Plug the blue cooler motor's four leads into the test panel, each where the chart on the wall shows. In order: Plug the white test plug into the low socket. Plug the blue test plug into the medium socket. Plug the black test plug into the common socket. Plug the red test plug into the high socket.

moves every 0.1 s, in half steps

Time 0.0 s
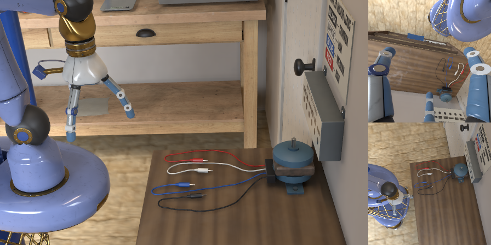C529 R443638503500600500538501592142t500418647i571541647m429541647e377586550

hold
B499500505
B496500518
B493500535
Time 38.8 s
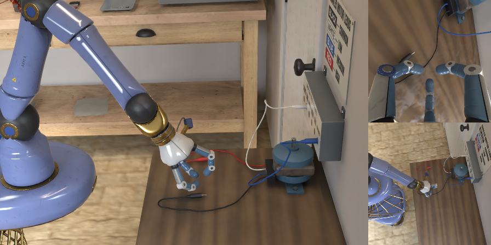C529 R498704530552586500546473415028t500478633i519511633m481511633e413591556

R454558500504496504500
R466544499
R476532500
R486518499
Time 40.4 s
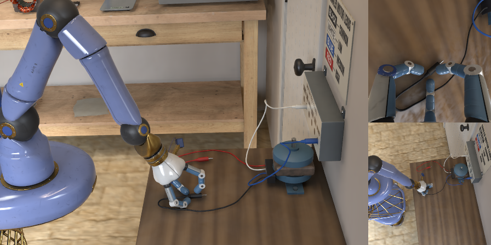C529 R492722540550587503548475416027t500479632i519511633m482512632e422596552

hold
Rt500501501i498498500m501497501
Rt500504501i496497500m503497501
Ri496497500
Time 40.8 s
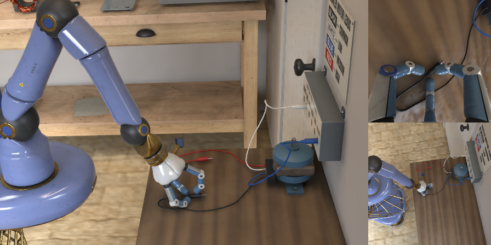C529 R492722540550587503549475416022t500481632i517509633m484511632e422596551

Rt500504501i495498500m503496501
R502504496t500504501i495498500m503496501
Ri499500500m504496500
Rt500504500i501500500m504497500
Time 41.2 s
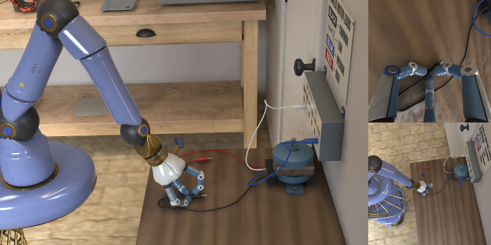C529 R492722539550587503549475416015t500485633i515509633m488507633e422597552

Rt500505500i501500500m505497500
Rm500499500
Rt500505500m499500500
Rt500501499i497499499m502498498
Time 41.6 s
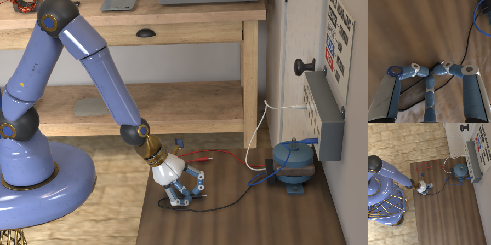C529 R492722539550587503549475416011t500490633i516509632m490507633e423597552

Rt500502497i495497497m506496496
hold
hold
Ri498499500
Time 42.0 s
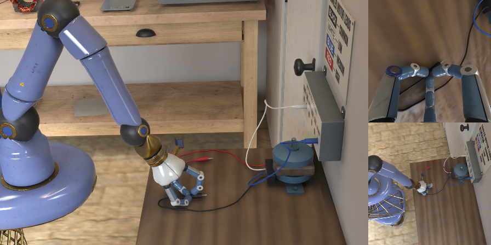C529 R492722539550587503549475416009t500489632i513507630m491506632e423597552

R502504500m505496497
Ri499500501
hold
hold
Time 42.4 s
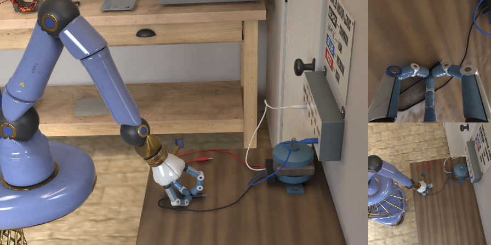C529 R492722539550587503549474416008t500489632i513507630m491506633e423597552

R502500500
R500494500
R500488500
R500480500t500503498m504495496
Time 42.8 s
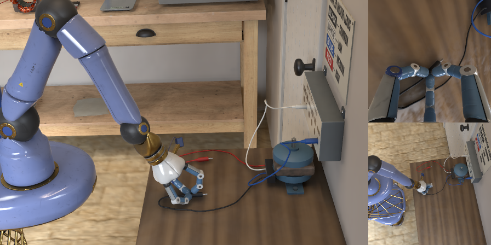C529 R492721539550587503549475416007t500489632i513507631m492506633e421596552

R500470500
R498462500i500500501
R498462500i499500500
R498466500
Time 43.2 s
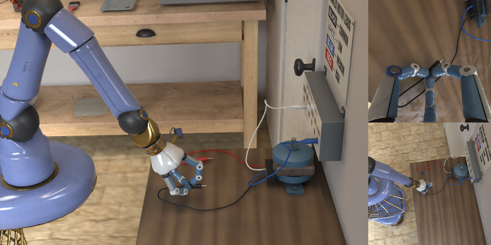C529 R492713539550586503548474416007t500489632i512507631m492506632e415593550

R500480500
Rm504495496
hold
R500500500
hold
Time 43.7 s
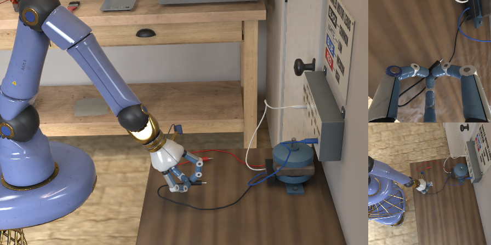C529 R492711539550586503548474416007t500489632i512507631m492506632e413592552

R502496500
R508478503
R515456507t500504498i500499500m504494495
R521438512
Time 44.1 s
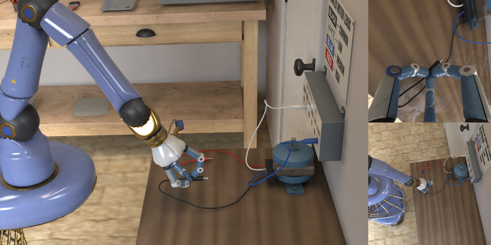C529 R494706540551586503548474416007t500489632i512507631m492506632e411591555

R525426514500502498500i497498498m505496496
R531416515500506496500
R537410515500506496500
R545410518500504496500
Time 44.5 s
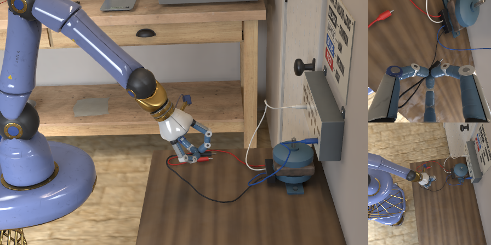C529 R501689543553585502546473415006t500490632i511506630m492506633e404588562

R549414520498506496500
R556418525498506496500
R562424527500504496500
R572436528500504496500
